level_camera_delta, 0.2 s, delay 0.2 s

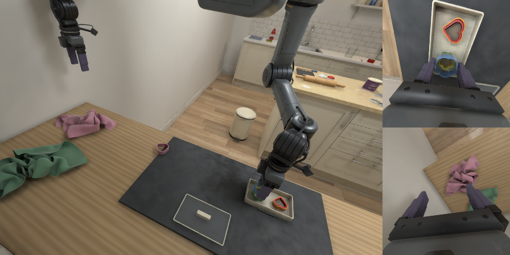R -469 308 795, 0 100 0, 76 0 -65, 94. L 312 510 360, 0 100 0, -40 0 -92, 54. Base. Camera 570, 7 60 80, 99 -12 0

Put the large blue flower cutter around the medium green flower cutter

R500500500 L500506500500501500490
